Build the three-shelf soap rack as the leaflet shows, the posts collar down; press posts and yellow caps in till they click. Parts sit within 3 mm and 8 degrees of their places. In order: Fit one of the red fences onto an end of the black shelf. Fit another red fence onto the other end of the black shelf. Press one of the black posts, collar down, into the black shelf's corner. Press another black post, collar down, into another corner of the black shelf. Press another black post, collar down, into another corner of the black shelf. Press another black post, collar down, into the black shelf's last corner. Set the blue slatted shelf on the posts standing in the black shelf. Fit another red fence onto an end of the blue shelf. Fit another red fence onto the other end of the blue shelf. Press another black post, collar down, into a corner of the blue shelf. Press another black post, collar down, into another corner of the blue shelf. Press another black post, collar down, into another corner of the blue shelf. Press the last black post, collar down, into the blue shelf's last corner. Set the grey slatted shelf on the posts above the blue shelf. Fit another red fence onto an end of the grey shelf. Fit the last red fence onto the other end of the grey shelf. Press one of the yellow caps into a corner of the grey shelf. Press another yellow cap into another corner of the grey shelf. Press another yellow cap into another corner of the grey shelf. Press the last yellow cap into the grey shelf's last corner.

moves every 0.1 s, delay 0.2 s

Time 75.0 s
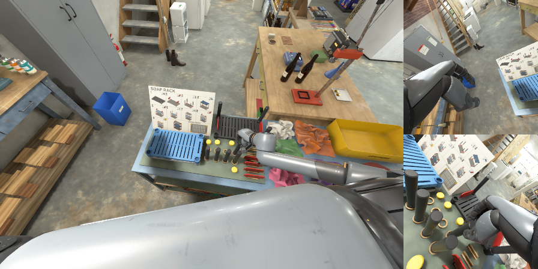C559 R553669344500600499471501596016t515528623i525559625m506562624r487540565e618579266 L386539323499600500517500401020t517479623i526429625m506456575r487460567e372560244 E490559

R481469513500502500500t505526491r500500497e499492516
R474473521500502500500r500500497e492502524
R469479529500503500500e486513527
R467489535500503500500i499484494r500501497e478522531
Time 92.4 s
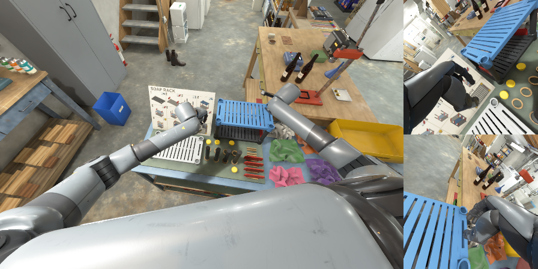C558 R595646379501600501550499587025t516526623i525567625m506567624r487540566e611589270 L490659363499600500453500412019t516478623i526429625m506456574r487459566e417602277 E490559

R483517455499489500500 L451513484
R484523456499490500500 L451514483500501500500m500500501
R486528459499491500500 L450516483
R488533462499492500500e500500472 L451517483e472487478
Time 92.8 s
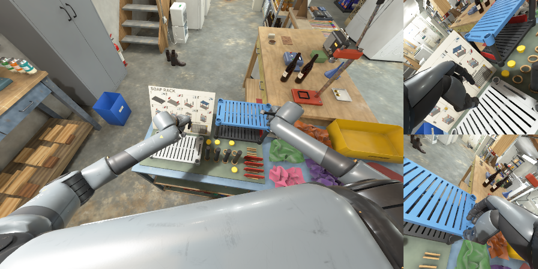C558 R588652361501600501536499593025t516526623i525567625m506567624r487540567e615587253 L471664357500600500452500412019t516478623i526429625m506456574r487460566e402601264 E490559

R489536465500492501500e497503476 L452517484
R491540467500492501500e493507477 L452519484
R492542470499492500500e490510480 L453519484
R493542473499492500500e489512484 L452520484
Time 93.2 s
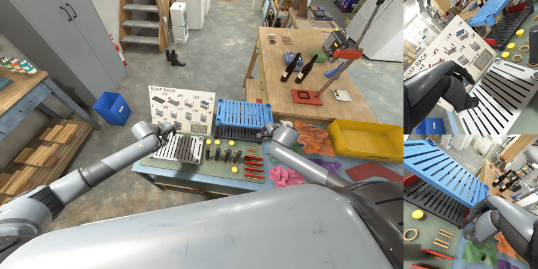C558 R583667344500600500524500597025t516526623i525567625m506567624r487540567e613589242 L450671349500600500452500412019t516478623i526429625m506456575r487460566e391595255 E490559

R495539480500495500500e487515488 L453521483
R497535487e485516492 L455521484500501500500
R498525494 L458520486
R499514498 L465517488
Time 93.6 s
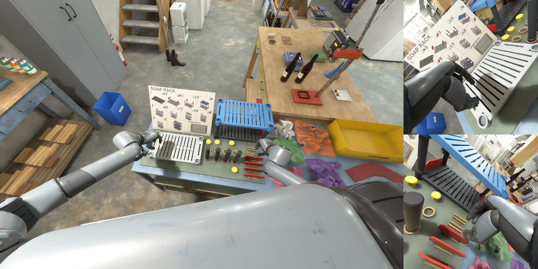C558 R580684334501600500515500599025t516526623i525567625m506567624r487540567e607595237 L429680342500600500452500412019t516478623i526429625m506456575r487460566e384589249 E490559

R500506500 L478511493
R501504500 L488506496
L495503498
L497502499
